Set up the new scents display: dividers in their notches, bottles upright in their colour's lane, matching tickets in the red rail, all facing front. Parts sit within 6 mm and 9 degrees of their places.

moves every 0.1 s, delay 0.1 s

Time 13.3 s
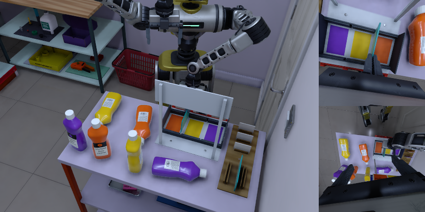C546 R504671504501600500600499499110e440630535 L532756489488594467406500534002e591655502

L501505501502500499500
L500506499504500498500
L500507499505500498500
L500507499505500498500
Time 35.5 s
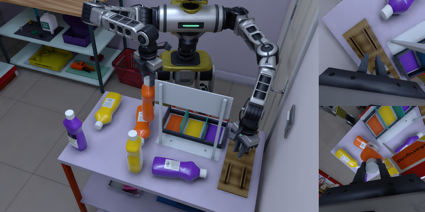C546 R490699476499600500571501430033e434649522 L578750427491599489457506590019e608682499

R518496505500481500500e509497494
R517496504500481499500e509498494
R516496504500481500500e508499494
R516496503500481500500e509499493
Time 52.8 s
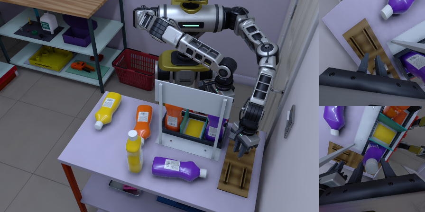C546 R560726464500600500468500595050e502657505 L578750427491599489457506590019e608682499

hold
hold
hold
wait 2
R500491500
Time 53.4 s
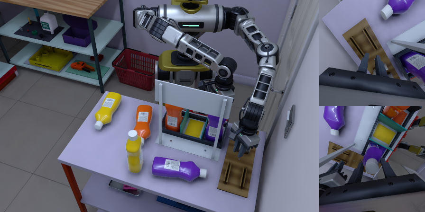C546 R560726464500600500468500595050e502657505 L578750427491599489457506590019e608682499

R499481501500500500508
R496468501499498500500
R492458502499495501500
R482454502498490502500
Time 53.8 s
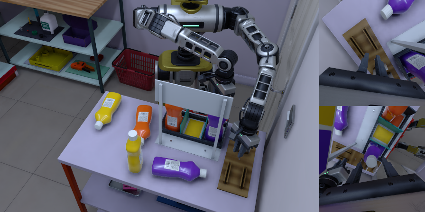C546 R559715464500600499466501594058e501653506 L578750427491599489457506590019e608682499

R472456503497485502500
R467461502497482502500
R465465500497481503500
R464467497496482503500
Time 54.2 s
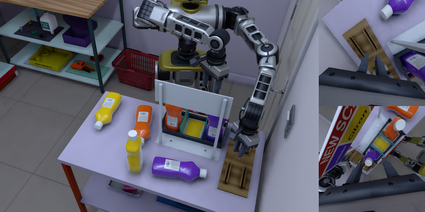C546 R547697465498600494445504583058e491642509 L578750427491599489457506590019e608682499

R461468494496482502500
R459470489497481502500
R457474483497481502500
R455480477497482502500
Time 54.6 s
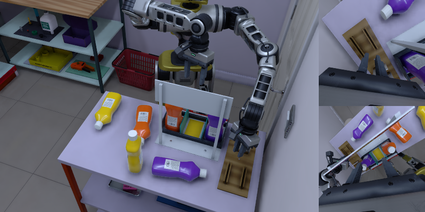C546 R527682461498599487421506561058e473636513 L578750427491599489457506590019e609682499

R454487474496482501500
R455498474496481502500
R456507474496481502500
R458514475496482502500
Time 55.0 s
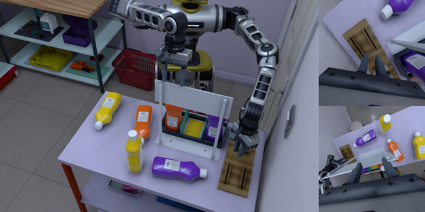C546 R510679451499598482408507540058e464638513 L578750427491599489457506590019e609682499

R460519477495482502500e474512501
R462524479495481503500
R463527480496481503500
R463532479496482503500
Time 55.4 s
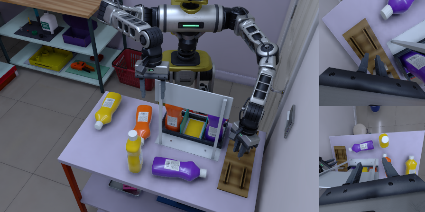C546 R492689441502597476401505512058e452644513 L578750427491599489457506590019e609682499

R465535480495482503500
R469538482496483502500
R474539484497486502500
R484534488498491502500
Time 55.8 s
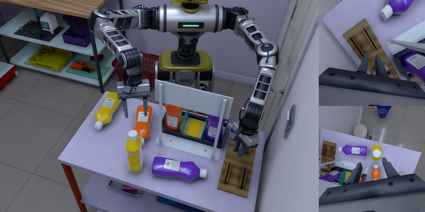C546 R477705432506596471401502486058e443654513 L578750427491599489457506590019e609682499

R493526492498496501500
R499515496499499500500
R500507499
hold
